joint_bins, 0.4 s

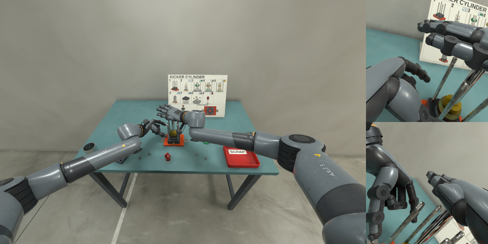R joints 63 36 -80 81 18 -16 61, 682 78 136, 31 31 -90, 64 63 44, 28, tips 58 103 74, 33 142 97, 6 153 101, -22 144 97. L joints 36 54 -57 97 35 -23 98, 658 111 97, 14 -75 -64, -97 -23 7, 49, tips 17 -2 124, 28 -91 125, 6 -44 75, -13 -40 67. Torso joints 672. Base. Head 0 42. Camera 129 0 634, 75 0 -67, 0 -100 0

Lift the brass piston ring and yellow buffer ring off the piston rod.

128 128 128 128 128 128 128 75 128 128 128 128 128 128 128 128 128 128 128 128 148 135 115 132 155 114 115 105 128 124 128 128 132 128 128 128 127 128 128 127 128 128 128 128 128 128
